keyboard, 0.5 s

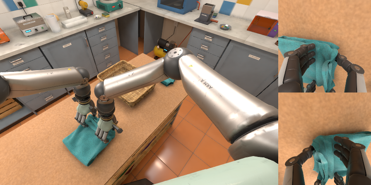R -164 678 282, -10 98 -15, -56 -18 -81, 51, tips 0 -35 145, 23 34 147, 0 34 146, -23 33 147. L -293 678 369, -10 98 -16, 56 19 81, 52, tips 0 36 145, 23 -34 147, 0 -34 146, -23 -34 147. Base. Camera 721, 0 76 65, 100 0 0

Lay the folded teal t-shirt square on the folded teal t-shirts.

R> d5 f2 w7 i4 l3 L> d5 f2 w7 i4 l3
